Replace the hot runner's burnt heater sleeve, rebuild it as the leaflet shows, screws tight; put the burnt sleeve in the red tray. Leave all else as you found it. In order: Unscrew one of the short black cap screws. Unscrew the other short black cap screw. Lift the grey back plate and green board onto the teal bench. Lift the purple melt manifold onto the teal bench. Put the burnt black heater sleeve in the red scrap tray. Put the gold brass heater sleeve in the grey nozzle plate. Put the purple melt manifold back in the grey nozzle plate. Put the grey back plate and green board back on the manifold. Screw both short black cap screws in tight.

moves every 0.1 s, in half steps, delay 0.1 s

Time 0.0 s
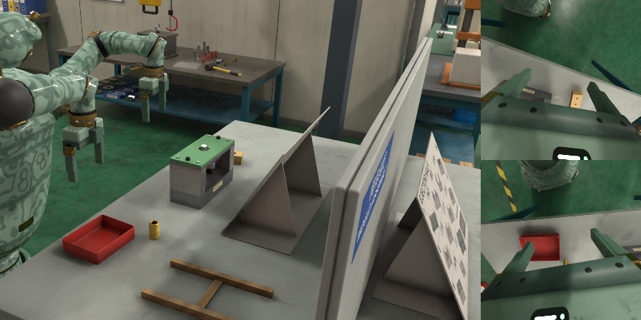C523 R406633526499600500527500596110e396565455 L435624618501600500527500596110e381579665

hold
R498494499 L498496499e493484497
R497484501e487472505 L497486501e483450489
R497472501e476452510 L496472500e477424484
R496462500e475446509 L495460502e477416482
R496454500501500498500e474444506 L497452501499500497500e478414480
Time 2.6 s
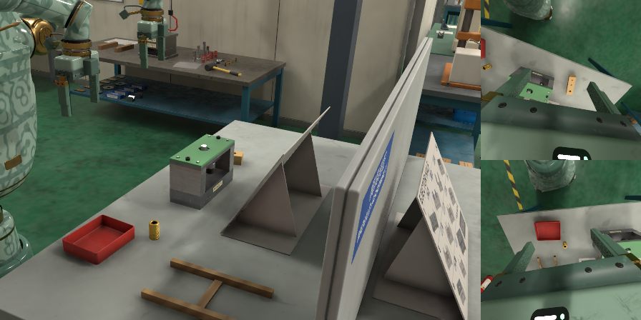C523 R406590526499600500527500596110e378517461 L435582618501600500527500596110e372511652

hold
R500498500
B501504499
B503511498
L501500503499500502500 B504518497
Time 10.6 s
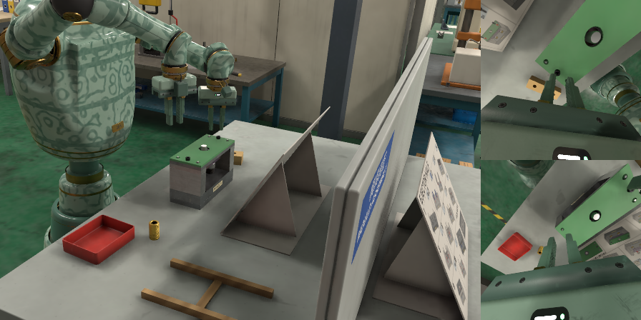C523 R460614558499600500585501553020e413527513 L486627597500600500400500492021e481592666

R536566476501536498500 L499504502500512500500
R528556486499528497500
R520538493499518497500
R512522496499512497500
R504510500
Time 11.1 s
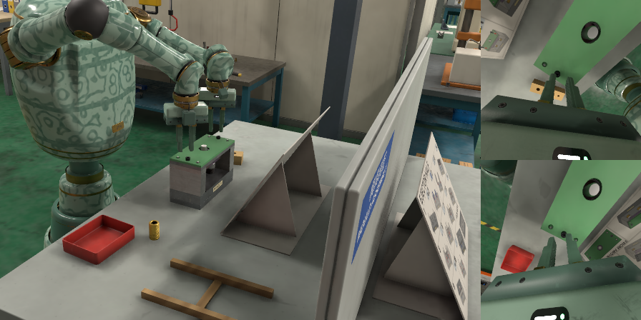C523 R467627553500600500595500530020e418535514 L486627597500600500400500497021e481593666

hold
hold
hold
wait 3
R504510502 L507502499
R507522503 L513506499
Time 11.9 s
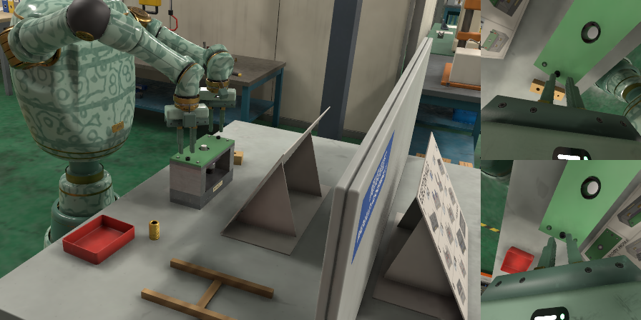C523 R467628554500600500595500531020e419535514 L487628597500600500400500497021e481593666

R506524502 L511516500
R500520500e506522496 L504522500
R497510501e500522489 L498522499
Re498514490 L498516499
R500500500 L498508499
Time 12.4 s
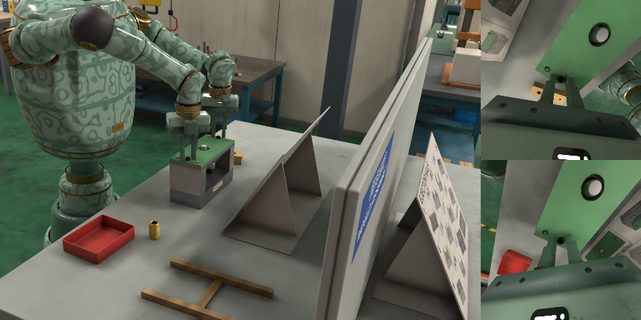C523 R468633554500600500595500531020e420541513 L488633597500600500400500497021e479598665

L500502500
hold
hold
R500498500500500500479 L497500501500500500479
hold
hold
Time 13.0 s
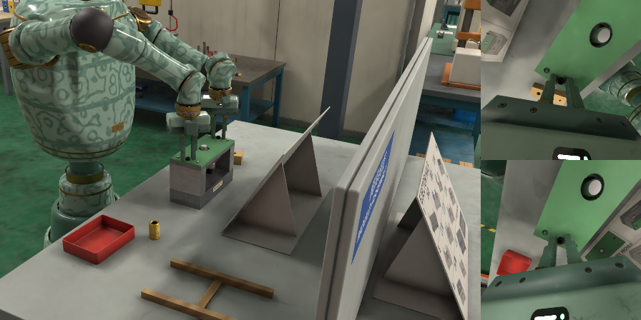C523 R468633554500600500595500531012e420541513 L488633597500600500400500497012e478598665

hold
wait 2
R500500500500452500500 L499500502499452502500
R500500500500404500500 L499500502499404502500
R502500501500388500500 L497500501500388500500e512474507
R502500501500386500500 L497500501502386501500
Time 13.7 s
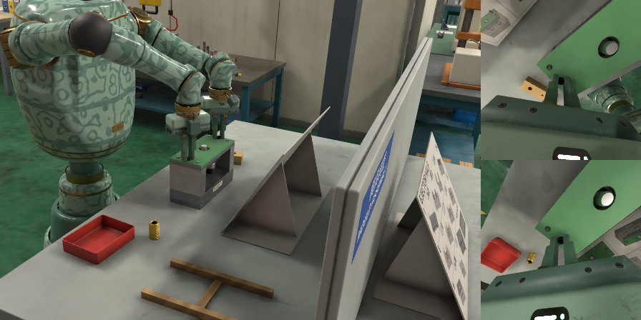C523 R468633554500600500572500570012e419546510 L488633597500600499412500453012e480594667

R502500501500386500500 L497500501501386503500
R502500501500386500500 L497500501499386502500e509476504
R501500503500386500500 L497500501499384502500
R501500503500386500500 L496500500499386502500
R501500503500386500500 L496500500499386502500
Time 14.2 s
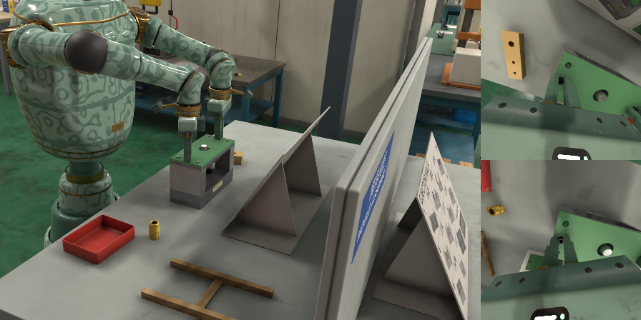C523 R468633554500600500471500596012e418554506 L489633597500600500502500400012e483586668

R501500503500386500500 L496500500499386502500
R501500503500384500500 L496500500501386503500e506480500
R501500503500386500500 L496500500501388503500
R501500503500386500500 L496500498499388502500
R499500502500386500500 L496502498499388502500
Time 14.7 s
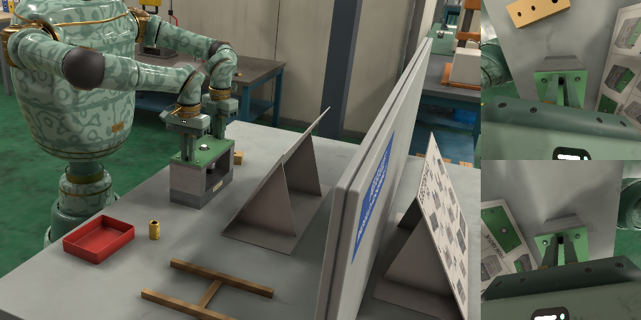C523 R468633554500600499402500519012e417562505 L488633597500600500589500455012e485579669

R499500502502386501500 L496502498500386500500
R499500502502386501500 L498502499500388500500
R499500502500386500500 L498502499499388502500e503482499
R499500502500386500500 L498502499499386502500
R499500502499386502500 L498502499500386500500
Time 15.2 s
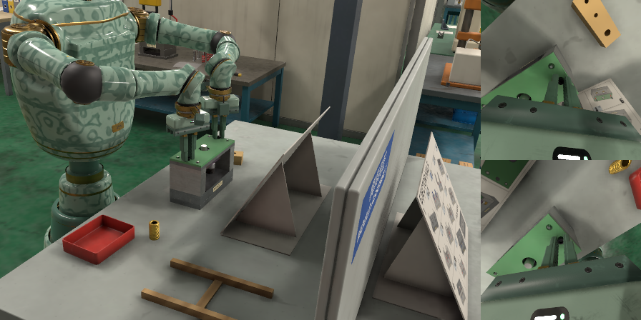C523 R468632554500600500438500422012e415570504 L488633597500600500582500558012e487572669

R499500502499386502500 L498502499500386500500
R499500502499388502500 L499502502500386500500
R499500502500386500500 L499502502500386500500
R497500501500386500500 L499502502500386500500e502482496
R497500501499394502500 L499502502500394500500
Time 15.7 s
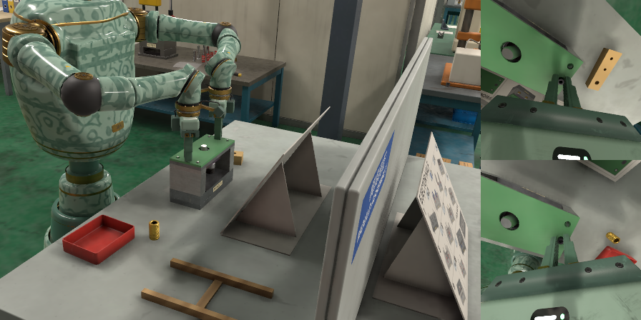C523 R468632554500600500541500409012e414577505 L488633596500600500486500599012e487565668

R498500499499428502500 L499502502500428500500
R498500499500464500510 L498502504502466501510
R498500499500486500509 L498502504502486501500
hold
hold
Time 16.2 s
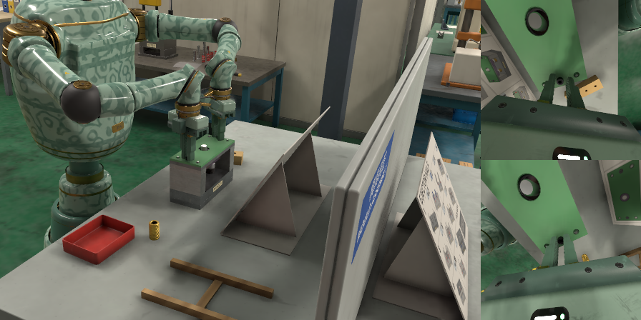C523 R468632554500600500578500437012e414579505 L488633597499600500443500582022e487563667

hold
hold
R499500502500508500500 L500500500500510500500
R499500502500548500500 L500500500498550499500
R500498500500592500500 L498500499498592499500
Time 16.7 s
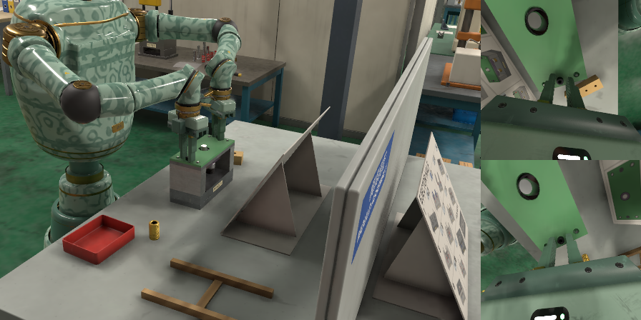C523 R468633554500600500567500426021e414578505 L488633597500600500457500590022e487564668

R500498500501612498500 L498498499500610500500
R500500500501614498500 L500498500500614500500
R500498500500612500500 L500500500500614500500
R499498502500614500500 L500500500500612500500
R499498502501614498500 L500500500498614499500
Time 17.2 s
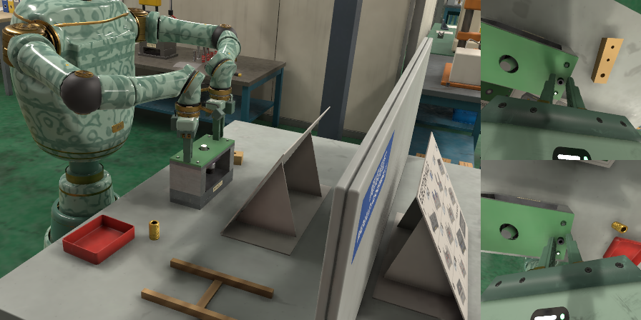C523 R468633554500600500477500403021e415571504 L488633597500600500550500587022e487571668

R498498499501614498500 L498500499498614499500e495532502
R498498499500614500500 L497498501501612498500
R499500502500614500500 L500500500501614498500
R499500502501614498500 L500500500500614500500
R500498500501612498500 L500500500500612500500
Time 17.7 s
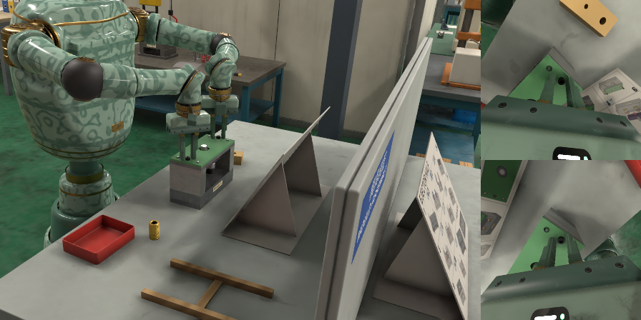C523 R468633554500600500401500487021e416564505 L488633597500600500599500485022e486578669

R498498499503612499500 L498500499500614500500e494530500
R498498499502612501500 L498498499500614500500
R500498500500614500500e509468510 L500498500499614497500
R499498502500614500500 L500498500499612497500
R499498502501612498500 L499500502500612500500
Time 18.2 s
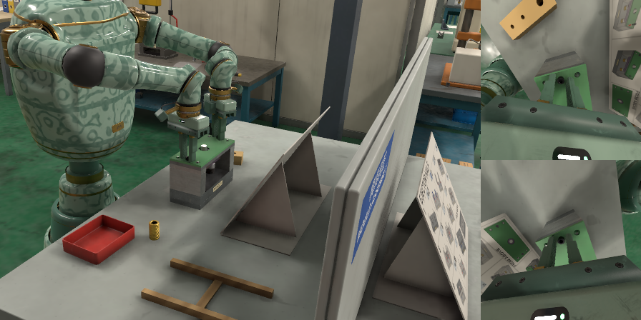C523 R468633554500600500434500575021e418556506 L488633597500600500542500409022e484585668

R500498500501612498500 L500500500500614500500e489530495
R500500500502614501500 L500500500499614497500
R499498502502614501500 L498500499499614497500
R499498502501614498500 L498498499500614500500
R497498501501614498500e506462518 L498498499500612500500e487530490
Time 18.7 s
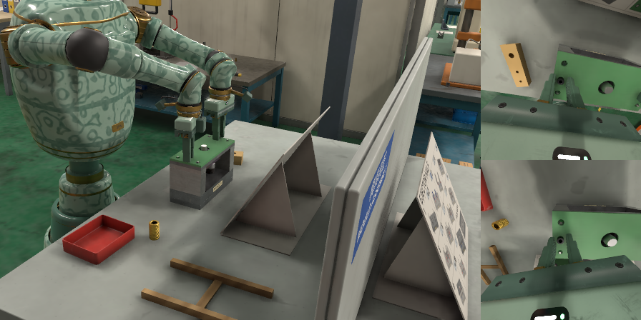C523 R468633554500600500536500593021e419548509 L488633597500600500439500421022e481592667

R497498501500614500500 L500500500501614498500
R500498500500606500479 L499500502501608498478
R500498500501570498500 L499498502500570500500
R502498501501532498500 L500498500500532500500
R500498500500510500500 L498500499500510500500
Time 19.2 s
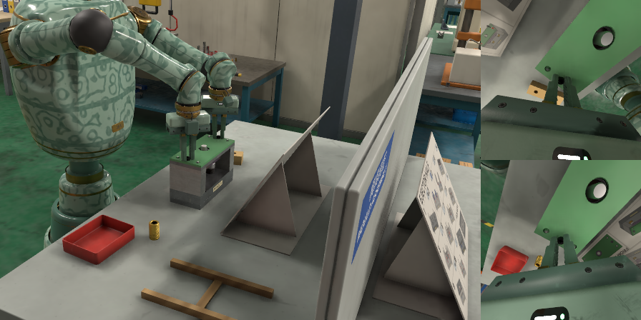C523 R468633554500600500595500531012e420541513 L488633597500600500400500496012e479597665

hold
hold
hold
hold
R501498503500452500500 L500500500500452500500e503494503
R501498503500404500500 L498500499500404500500
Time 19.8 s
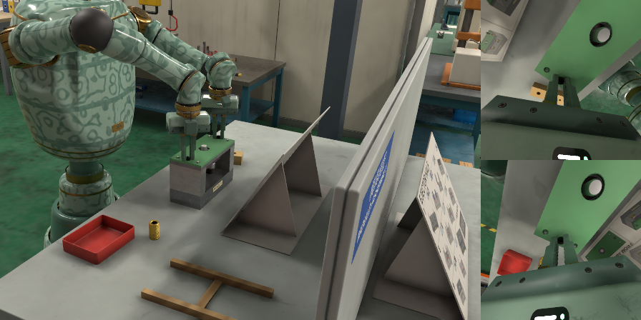C523 R468633554500600500585500553012e420542512 L488633597500600500404500472012e479597666

R501498503500386500500 L498500499500388500500
R502498501500384500500 L498500499500386500500
R502498501500386500500 L498500499500386500500e510478506
R501498503500386500500 L497500501500388500500
R501500503500384500500 L497500501499386502500
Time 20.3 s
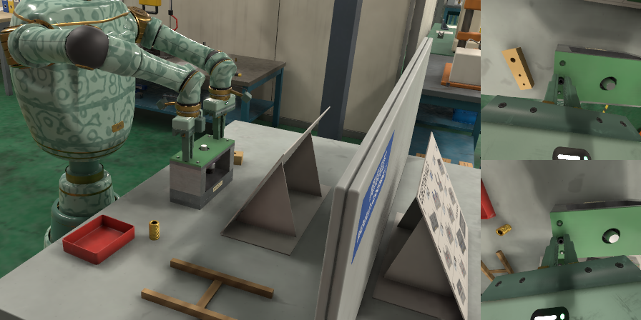C523 R468632554500600500504500600012e418551507 L488633597500600500469500405012e482589668

R501500503500386500500 L497500501499386502500
R501500503500386500500 L498500499500388500500e507478503
R501500503500384500500 L498500499500386500500
R501500503500386500500 L497500501499386502500
R501500503499386502500 L497500501499388502500
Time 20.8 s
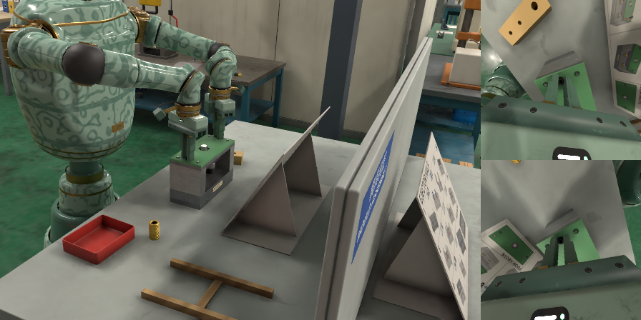C523 R468632554500600500413500550012e417559505 L488633597500600500570500429012e485582669

R501500503499384502500 L497500501500388500500
R499500502502384501500 L497500501500386500500e504480500
R499500502502384501500 L497502501500386500500
R499500502500384500500 L497502501499386502500
R499500502500384500500 L497502501499386502500
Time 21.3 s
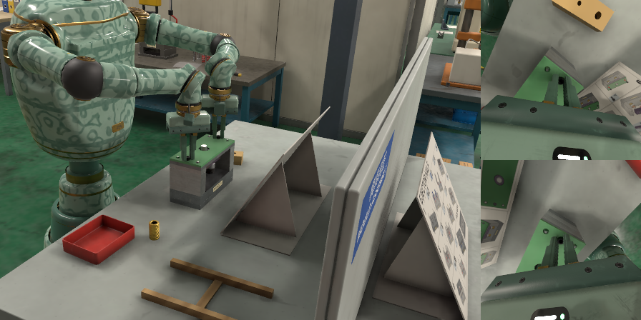C523 R468632554500600500422500437012e416567504 L488633597500600500592500539012e486575669

R499500502500386500500 L497502501501386503500
R499500502500386500500 L497502501502386501500
R499500502500386500500 L497502501500388500500e502480501
R499500502499386502500 L497502501500386500500
R499500502499388502500 L497502501500386500500
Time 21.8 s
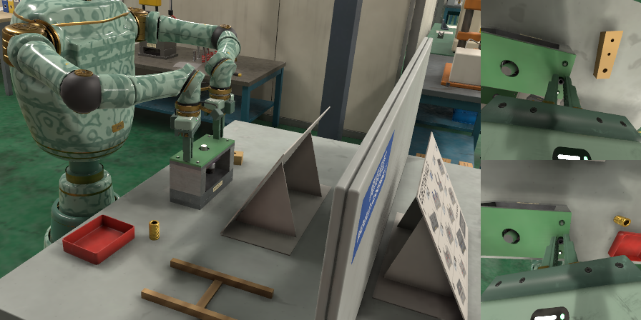C523 R468632554500600500509500400012e415574504 L488633597500600500519500598012e487567668

R499500502500386500500 L497502501500386500500
R499500502500394500500 L497502501499394502500
R497500501500426500500 L498502504499428502500
R500500500500464500510 L498502504502466501510
R500500500500488500509 L498502504502488501500
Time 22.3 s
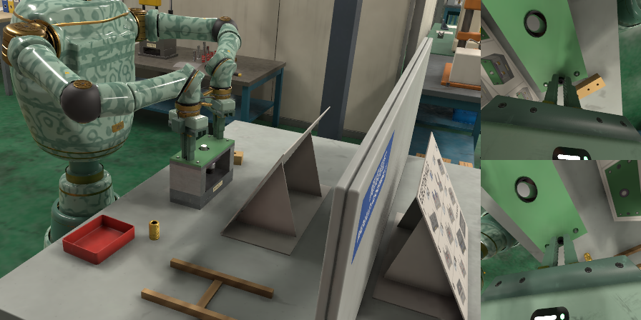C523 R468632554500600500577500437022e414579505 L488633597500600500443500582022e487562667

R497500501500498500500
L500498500500500500500
R500500500500508500500 L498498499500508500500
R500498500500548500500 L498498499500548500500
R500498500500592500500 L500498500498592499500
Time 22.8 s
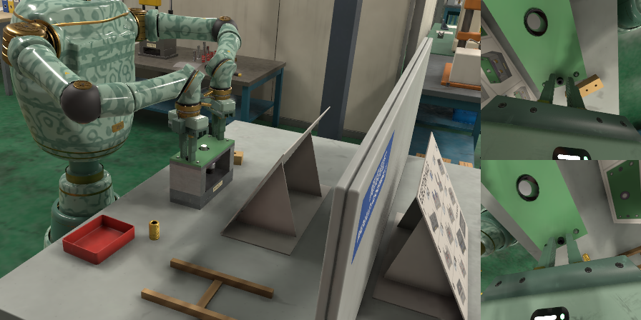C523 R468632554500600500567500425021e414578505 L488633597500600500457500590022e487563667

R498500499500610500500 L500500500498610499500e500534506
R497500501501614498500 L499500502500614500500
R499498502501614498500 L500500500500614500500
R500498500501614498500 L498498499500614500500
R500498500500612500500 L498500499501612498500
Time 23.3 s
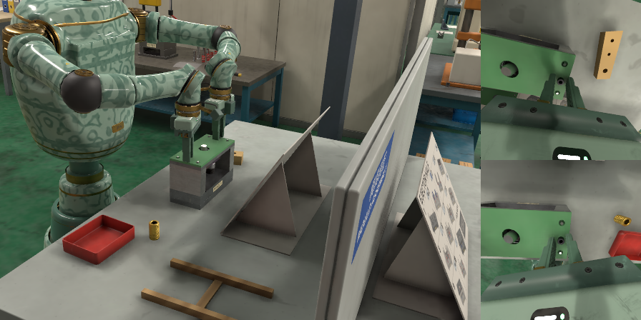C523 R468632554500600500466500406021e415571504 L488633597499600500559500581022e487571669

R500498500500612500500 L500500500498614499500
R499498502501614498500 L500500500500614500500
R499498502501614498500 L499498502500612500500e494530500
R498498499502614501500 L498498499500614500500
R498498499502614501500 L500500500499614497500
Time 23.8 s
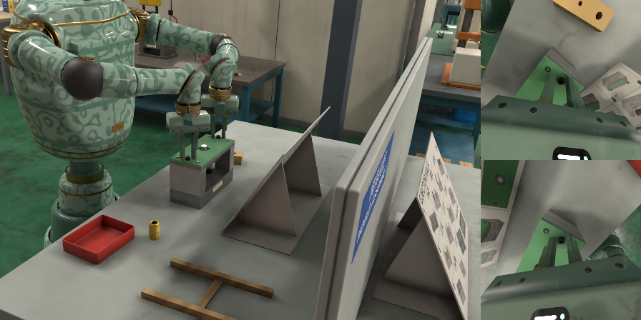C523 R468632554500600500401500487021e416564504 L488633597499600500599501485022e486578669

R499500502500612500500 L500500500499612497500
R499500502500612500500 L500500500500614500500
R500498500501614498500 L498500499500614500500
R498498499501614498500e506464507 L498498499501614498500e493530497
R497498501500614500500 L498498499501614498500
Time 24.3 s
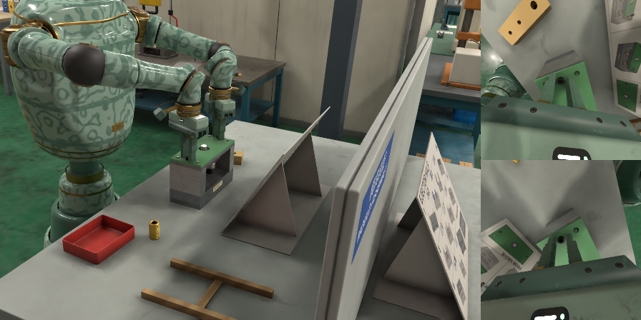C523 R468632554500600500442500582021e417556506 L488633597500600500532500405022e484585668

R499498502500614500500 L500500500500614500500
R500498500500612500500 L500500500498612499500
R500498500503612499500 L497500501498612499500
R500498500503612499500 L499498502501612498500e487530495
R497498501500614500500 L500498500501614498500
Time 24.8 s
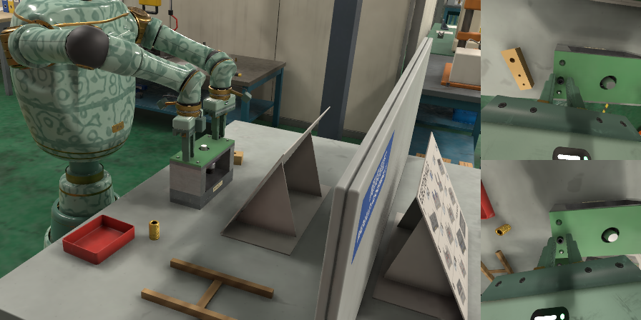C523 R468632554500600500546500589021e419548509 L488633597500600500431500427022e481592667

R497498501500614500500 L500500500500614500500
R500500500501606498479 L500500500500606500478
R500500500500572500500 L498498499500572500500
R497498501500532500500 L498498499500534500500
R499498502500510500500
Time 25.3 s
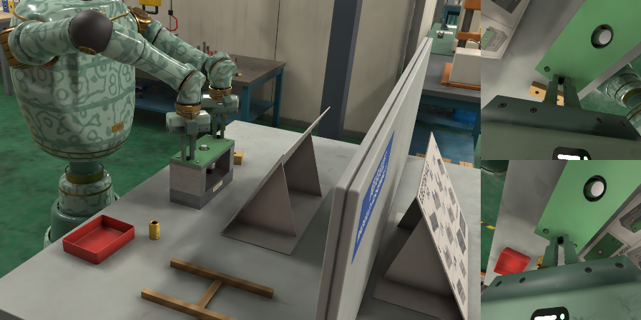C523 R468632554500600500595500531012e420541512 L488633597500600500400500497012e479597665

hold
hold
hold
hold
R501498503500450500500 L500498500498452499500e501494503
R501498503500402500500 L500498500498404499500
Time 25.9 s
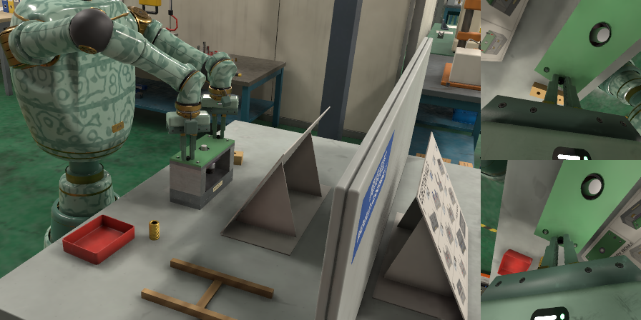C523 R468632554500600499590500544012e420542512 L488633597500600500401500483012e479597666

R501498503500386500500 L500498500500388500500
R501498503502386501500 L497498501502388501500e513474505
R499498502502384501500 L497498501500386500500
R499498502500384500500 L497500501500386500500
R501498503500384500500 L497500501499386502500
